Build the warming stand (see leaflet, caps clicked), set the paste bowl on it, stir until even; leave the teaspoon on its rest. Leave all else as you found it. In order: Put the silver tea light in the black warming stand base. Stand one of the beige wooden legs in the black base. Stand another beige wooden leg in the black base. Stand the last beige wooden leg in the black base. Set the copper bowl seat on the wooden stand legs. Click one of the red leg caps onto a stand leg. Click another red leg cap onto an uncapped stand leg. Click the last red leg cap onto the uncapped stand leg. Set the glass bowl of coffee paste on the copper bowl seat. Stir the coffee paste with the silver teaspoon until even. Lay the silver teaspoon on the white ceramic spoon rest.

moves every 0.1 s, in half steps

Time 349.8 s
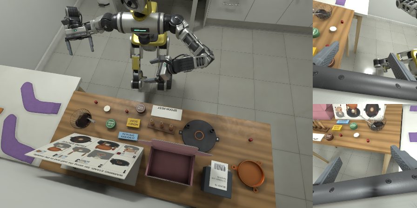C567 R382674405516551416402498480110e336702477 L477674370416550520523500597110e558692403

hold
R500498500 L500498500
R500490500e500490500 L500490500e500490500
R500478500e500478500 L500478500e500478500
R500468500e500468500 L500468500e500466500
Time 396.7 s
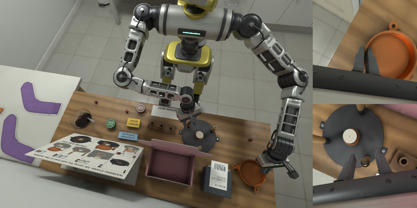C567 R532710307517590460408499460042e453654348 L616718252505590457400501490006e637656343

R478426507502502500500 L493418560500510502500
R453434515502504500500 L487426575500510502500
R424460522500508500500 L476438585500510502500
R402488529500510500500 L467446589500510502500
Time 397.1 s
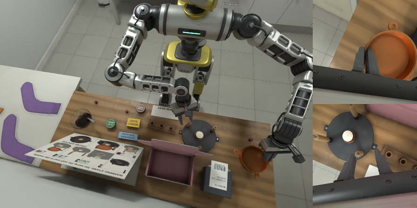C567 R523696310515590460407500463042e444648349 L614702267501590456400500498006e649647354

R391508532500510500500 L455452588500512500500
R391516532502510500500e411496566 L445458585500512502500
R393518532502510500500e415492573 L433464578501510502500
R393520532502512500500e421494581 L421470568501510502500
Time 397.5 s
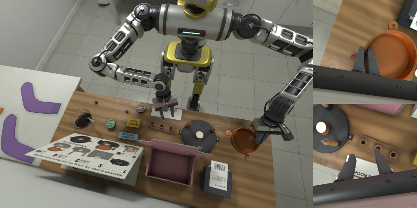C567 R500699316513591460405500470042e425647364 L603694285498590456400501506006e654641361

R393522532500512500500e428492589 L408476555500510502500
R393522532500510500500e434486595 L400482543500512502500
R393522532502510500500 L396488529501512502500
R391524532502510500500 L393494516501512502500
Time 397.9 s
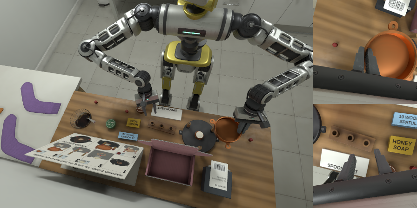C567 R477703323509591459402500478042e411645384 L583690294494590456401501514006e649646354

R391524532500512500500 L392502503500510502500
R393526532500512500500 L396510494500510502500
R395526531502510500500 L420518490499510504500
R397524530502510500500 L449524491e465520477
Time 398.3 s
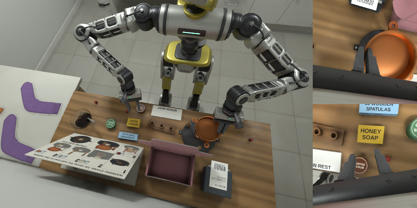C567 R454709330506591459401500486042e404640405 L562692294491590457402501521006e634656340

R415520526500510500500 L477516494500504502500e484506490
R437516521 L492504498e495500497
R464510511500504502500 Le502498500
R487502503
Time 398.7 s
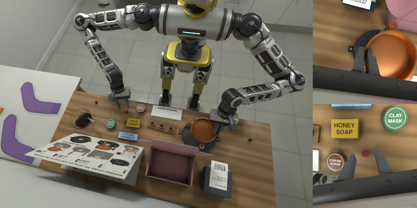C567 R440712335504591459400500491042e403637415 L559695293490590457403501523006e632657339

hold
hold
R500500500 L500504502501500504500
L500512502
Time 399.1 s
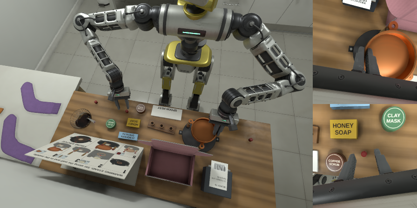C567 R440712334503591459400500491042e403637415 L559695293490590457403500523006e632657339

L500514500
L500512500
L500510500
L500510502
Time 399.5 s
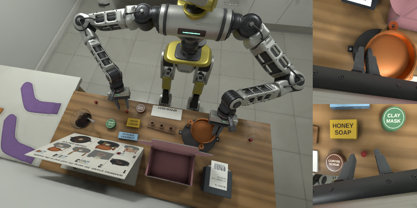C567 R440712334503591459400500491042e403637415 L559699293489590457403499523006e633659340

L498510501
L498512501
L500512500
L502512500
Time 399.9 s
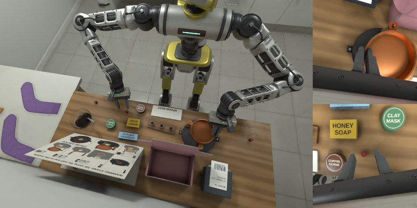C567 R440712334503591459400500491042e403637415 L559701293489590457403499523006e633660341

L500508502
L500506502
hold
hold
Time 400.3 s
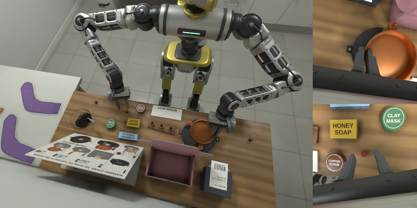C567 R440712334503591459400500491042e403637415 L559703293489590457403499523006e632660341

R504516501500500500496
R506532500
R508544500 L500502500
R508550500
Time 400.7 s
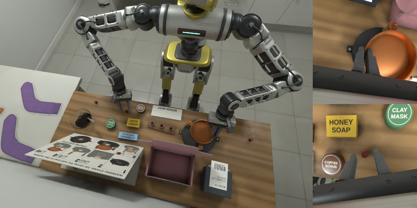C567 R441719334503591459400500491038e403639413 L559703293489590457403499523006e632660341

R504542499
R502528499
R500514500
hold
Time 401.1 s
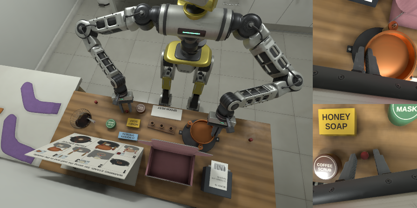C567 R441725334503591459400500491038e404642411 L559703293489590457403499523006e632660341

R500500500
hold
L500498500
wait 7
R500500500500500500462 L500498500500500502532
L500500500500500500500
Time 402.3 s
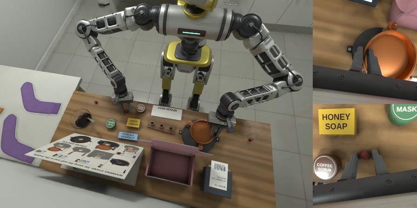C567 R441725334503591459400500491033e404642411 L559703293489590457403499523011e632660341

hold
hold
hold
R502490499500498500500 L500492500
R507472498 L500476500
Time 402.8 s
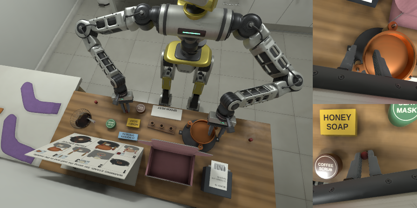C567 R441723334504591459400500490016e404642411 L559701293489590457403499523038e632660341

R527456492500494500500 L515462500
R555450485500488500500 L537458499
R582450478500482500500 L566470498
R593452474500480500500 L592492497502502499500
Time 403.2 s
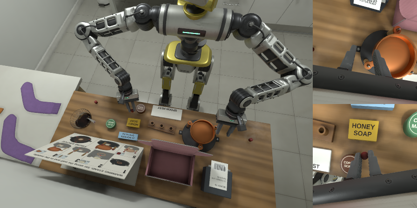C567 R454713331508591459402500481016e404642407 L569695293489590457403499523038e638655344

R600456474500482500500 L608512497
R600460472500482500500e521514417 L613520496502502499500
R602464472500482498500e529510410 L611528495
R600466472500482498500 L609534495502502500500
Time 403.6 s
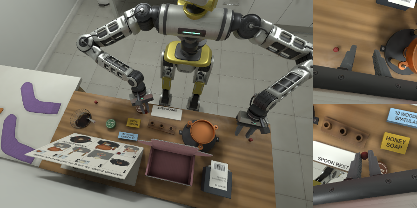C567 R473705325513591461405500469016e409645389 L590698292490591459403500525038e652644359

R602468472500482500500 L604542496502502499500
R602468472500480500500 L600548497502502499500
R602470472500480500500 L581550498
R602474472500482500500e565500415 L554546499
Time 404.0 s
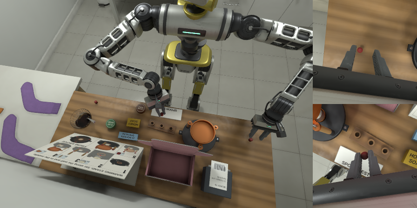C567 R498698319519591463411500455016e419647370 L611709291489591461403500526038e657636368

R604476471498482500500e572496419 L527532501
R604478471498482500500e577494427 L510514501
R604482473500482500500
R603488475500482500500
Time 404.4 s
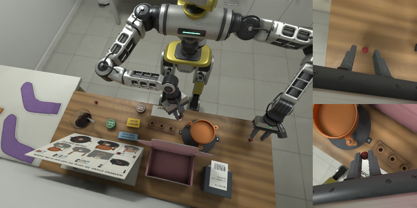C567 R520694313523591466418500443016e436646354 L614712291489591460403500526038e657636369

R586500479500484498500
R558514484499488498500
R529516491
hold
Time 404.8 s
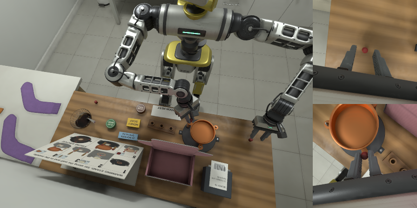C567 R531696310526591467422500438016e447648348 L614712291489591461403500526038e657637369

R500502500500500500500
hold
hold
R500508500
R502518500
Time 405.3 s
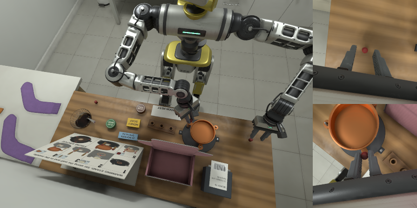C567 R531697310526591467422500438016e447648348 L614712291489591460403500526038e657637369

R502522500500498500500
R500520500
R498518500
R500518500
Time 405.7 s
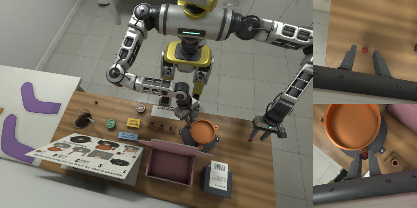C567 R531701310526591468422500437016e447651349 L614712291489591461403500526038e657637369

R500520500
R500524500
R500526502
R498534501 L500502498
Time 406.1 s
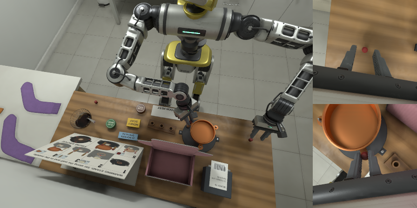C567 R531703310527590466422499437016e447652349 L613712291489591460403500526038e657636369

R497536503
hold
R497526503
R497514503
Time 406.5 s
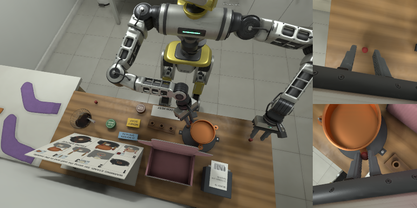C567 R531703310527590466423499437016e447652349 L614712291489591460403500526038e657637368

R498508501
hold
hold
hold
L500502500
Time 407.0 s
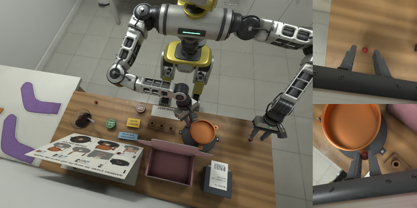C567 R531703309527590467422500437016e447652349 L614712291489591460403500526038e657637369

L498516500
L494532500
L491546502
L494550500
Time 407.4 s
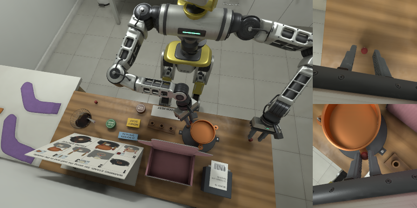C567 R531703310527590467422500437016e447652349 L612718291489591461403500526038e656640367

L498542500
L498530501
L500516500
L500506500500502500500
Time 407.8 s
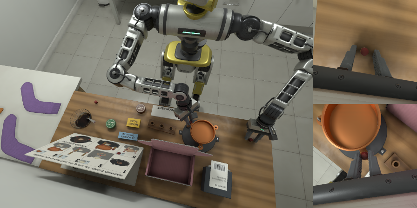C567 R531703310527590467422500437016e447652349 L612725291489591461403500526038e655643366

hold
hold
R500500500500500500500
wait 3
R500500500500500500522 L500500500500500500462
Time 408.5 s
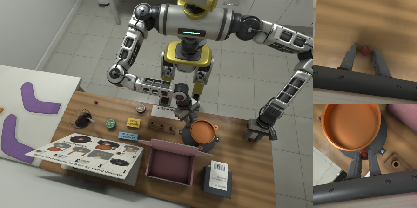C567 R531703310527590467422500437016e447652349 L612725291489591461404500527038e655643366

hold
hold
hold
L500498500
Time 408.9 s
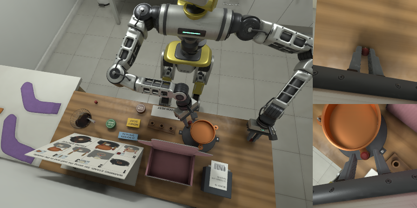C567 R531703310527590467422500437038e447652349 L612725291489591461404500527016e655643366

R500490502501500502500 L498486500500502500500
R497476503503502503500 L492468500500506500500
R477468509502506500500 L472448505500516500500
R449472514498510500500 L451436512500528500500
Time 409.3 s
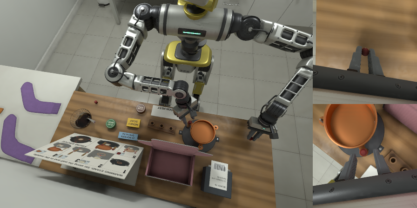C567 R528698311525591467421500439038e446650349 L608717292486591462406500535016e656640367

R418482520498516500500 L432434518500536500500
R400494526498520500500 L421438519500540500500
R391504530496520499500 L415444519502540500500
R389508531496520499500 L410448520502540500500
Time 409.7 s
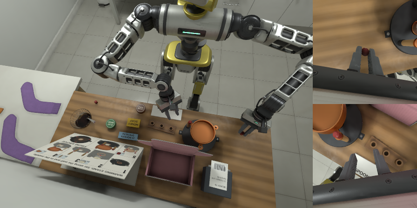C567 R507697317521590461413499451038e430649360 L592704296476591468420500560016e655640365

R389508529498522500500e419488583 L410450520500538500500
R390510528498522500500e428484587 L410454522500538502500
R388514525498522500500e434486595 L407462524500538502500
R389516521498522500500e444486597 L405472523500538500500
